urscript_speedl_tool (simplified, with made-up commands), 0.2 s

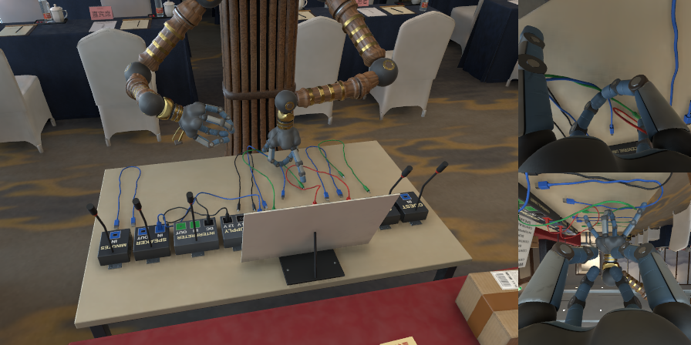R -116 739 1242, 86 48 16, 20 -62 76, 38, tips 0 -29 179, 29 0 179, 0 28 179, -28 0 179. L 98 934 1309, 0 100 -1, 82 1 57, 0, tips 0 6 163, 128 0 171, 0 -9 163, -127 0 171. Base. Camera 965, 0 60 80, 100 0 0

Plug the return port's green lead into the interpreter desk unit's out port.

right: speedl(in_tool([0.000, 0.000, 0.000, 0.00, 0.00, 0.00]), a=5)
right: rq_move(206)
right: set_thumb([0.000, 0.000, 0.000])
right: set_index([0.000, 0.000, 0.000])
right: set_middle([0.000, 0.000, 0.000])
right: set_ring([0.000, 0.000, 0.000])
left: speedl(in_tool([0.084, 0.061, 0.037, -0.03, 0.00, -0.45]), a=5)
left: rq_move(255)
left: set_thumb([0.000, 0.000, 0.000])
left: set_index([-0.006, 0.000, 0.002])
left: set_middle([0.000, 0.000, 0.000])
left: set_ring([0.021, 0.000, 0.010])
set_base([0.000, 0.000, 0.00])
